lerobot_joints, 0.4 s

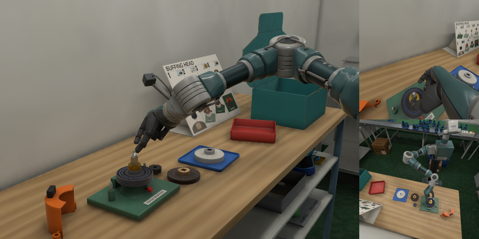R joints 107 45 -112 108 -131 75 -37, 641 -161 156, 47 30 -83, 52 -86 -1, 29, tips 15 16 124, 15 77 126, 6 43 74, -10 40 66, -21 39 59. Torso joints 664. Base. Camera 161 743 538, 36 -89 -29, -93 -38 1
{"j1.pos": 106.8, "j2.pos": 45.0, "j3.pos": -111.9, "j4.pos": 107.6, "j5.pos": -131.0, "j6.pos": 75.1, "j7.pos": -37.4, "grip.pos": 30, "thumb_x.pos": 14.7, "thumb_y.pos": 16.5, "thumb_z.pos": 124.2, "index_x.pos": 15.2, "index_y.pos": 77.2, "index_z.pos": 125.5, "middle_x.pos": 6.0, "middle_y.pos": 43.3, "middle_z.pos": 74.1, "ring_x.pos": -9.7, "ring_y.pos": 40.2, "ring_z.pos": 66.1, "little_x.pos": -21.0, "little_y.pos": 39.1, "little_z.pos": 59.4, "t1.pos": 664.2, "forward.pos": 0.0, "left.pos": 0.0, "turn_left.pos": 0.0}

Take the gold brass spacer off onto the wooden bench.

{"j1.pos": 103.5, "j2.pos": 42.9, "j3.pos": -112.6, "j4.pos": 106.3, "j5.pos": -134.1, "j6.pos": 74.3, "j7.pos": -34.4, "grip.pos": 30, "thumb_x.pos": 14.5, "thumb_y.pos": 16.6, "thumb_z.pos": 124.2, "index_x.pos": 14.9, "index_y.pos": 76.8, "index_z.pos": 125.5, "middle_x.pos": 5.7, "middle_y.pos": 43.3, "middle_z.pos": 74.0, "ring_x.pos": -9.8, "ring_y.pos": 40.4, "ring_z.pos": 65.9, "little_x.pos": -20.9, "little_y.pos": 39.5, "little_z.pos": 59.5, "t1.pos": 664.2, "forward.pos": 0.0, "left.pos": 0.0, "turn_left.pos": 0.0}
